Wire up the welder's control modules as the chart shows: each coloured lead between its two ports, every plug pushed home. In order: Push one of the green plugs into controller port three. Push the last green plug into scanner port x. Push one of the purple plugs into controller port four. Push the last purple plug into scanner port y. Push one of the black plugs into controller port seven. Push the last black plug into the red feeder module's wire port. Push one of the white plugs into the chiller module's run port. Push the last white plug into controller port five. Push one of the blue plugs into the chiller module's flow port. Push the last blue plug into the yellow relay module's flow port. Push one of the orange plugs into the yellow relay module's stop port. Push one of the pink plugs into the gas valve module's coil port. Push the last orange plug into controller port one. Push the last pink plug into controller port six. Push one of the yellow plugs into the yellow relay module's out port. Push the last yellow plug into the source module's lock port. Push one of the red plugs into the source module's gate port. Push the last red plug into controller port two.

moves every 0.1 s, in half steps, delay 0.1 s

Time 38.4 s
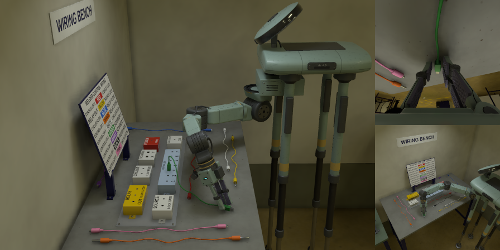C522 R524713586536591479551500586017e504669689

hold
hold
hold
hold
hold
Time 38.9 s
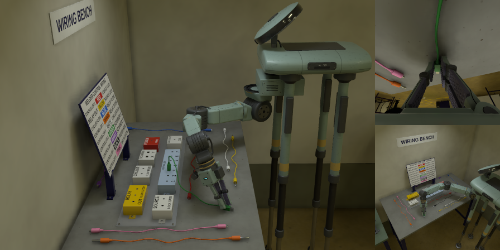C522 R524713586536591479551500586014e504669689

hold
R498472499504500507500
R498442499507500512500
R502436501508500515500
R499448502507500512500
R500470500
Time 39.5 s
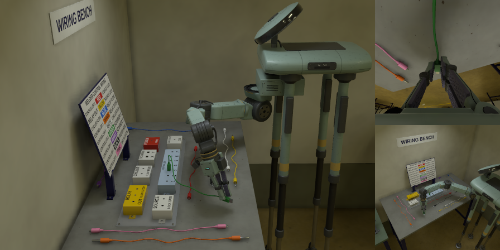C522 R524701587527595484551500586014e509659685

R500490500501500502500
hold
R500500500
R498500499
R494500500 B498500500
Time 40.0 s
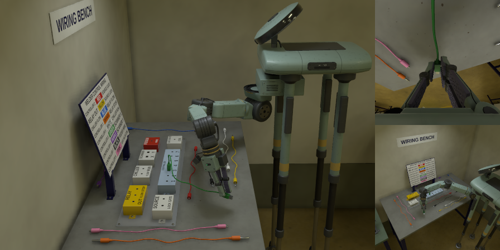C522 R524700587526595485551500586014e509658685

R489500501 B495500500
R484500500 B492499500
R479500500 B489499500
R477500502 B487499500
R475500499 B487500500
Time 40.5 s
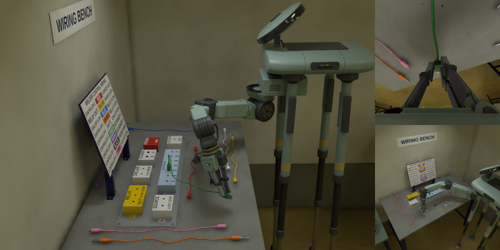C522 R524700587526595485551500586014e514658685

R477500500 B489500500
R479500500 B491500500
R487500501 B494500500
R494500500
hold
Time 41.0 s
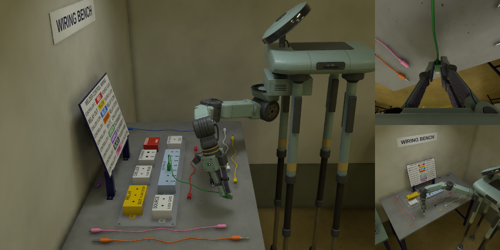C522 R524700586526595485551500586014e519659684

hold
hold
hold
R487484517504488507500
R473468538508476515500
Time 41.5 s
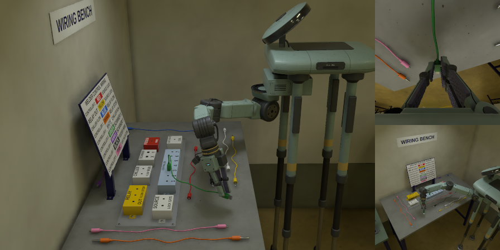C522 R523700587525596485550500587014e519659684

R461450556511466522500
R452442567511460528500
R446438574510454532500
R443438575507452533500
R442446579505452535500
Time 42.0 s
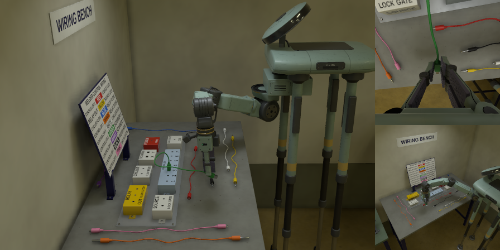C522 R509683606500600499510501599014e517644694

R439458583501452534500
R436472586499452533500
R434484585495454532500e465486617
R433492589491452531500e457520631
R433496589489454530500e463534639
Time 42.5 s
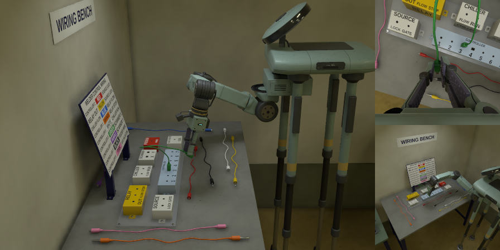C522 R492676630470595488465501594014e507639725

R431500591486454529500e476534651
R433498591484452529500e489546659
R433498589480452526500
R434502587477452523500
R436506588475452522500
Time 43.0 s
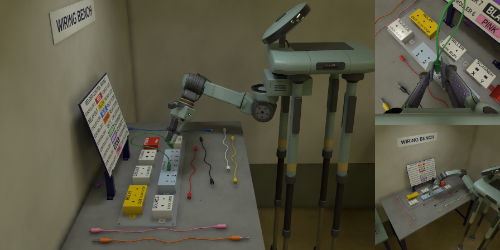C522 R473676655459580455427500568014e505656768

R439510585474454520500
R446514574477460516500
R456516560480468513500
R467516545483474508500
R476512533488480505500
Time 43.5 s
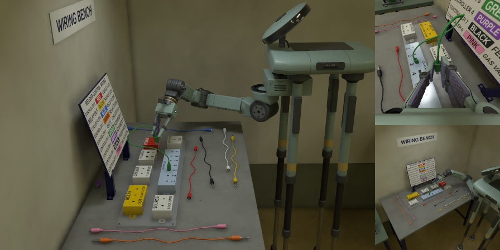C522 R460679674470562427408500539014e513684790

R487506517495490503500
hold
hold
hold
hold
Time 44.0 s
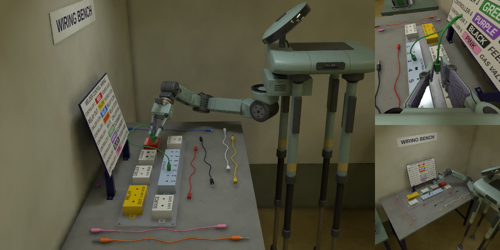C522 R458680676472560425406500534014e514687791

Re504490507
Re511462520
Re515436527
Re520426526
Re519428520
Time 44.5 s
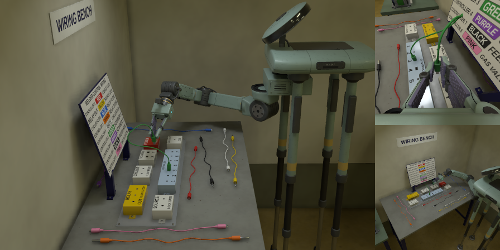C522 R458680676472560425406500534014e516679794

Re520428516
R502500501e521430512
Re519436505
Re515454504
hold
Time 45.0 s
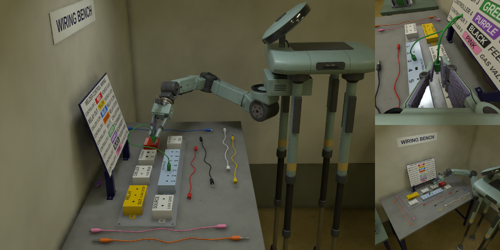C522 R458680676472560425406500535014e522660798

hold
hold
hold
R487506515495490503500
R477514531488482505500
R470520541482476503500
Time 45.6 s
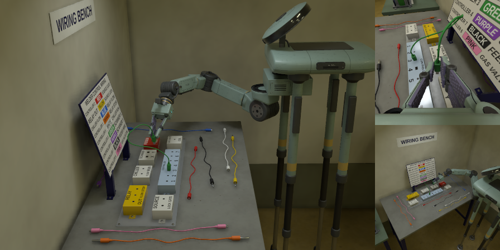C522 R456681678475558422405499530014e522666800

R465522544481472503500
R462538531481472503500
R466554511482474503500
R480558497489484503500
R495548488
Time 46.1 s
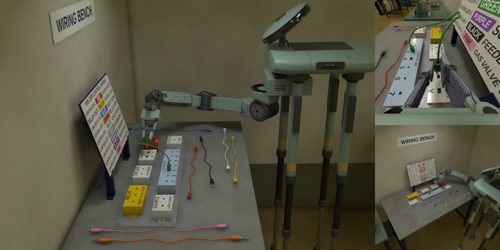C522 R447691686494542409400500506014e518692795

R500526492
hold
hold
R500500500
hold
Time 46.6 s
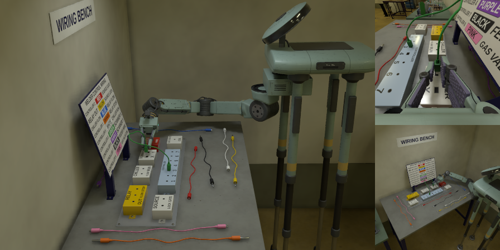C522 R447696684494542409400499506014e518694795

hold
hold
R500502500498500499500
R502506499496500499500
R502510499494500498500
R502512499
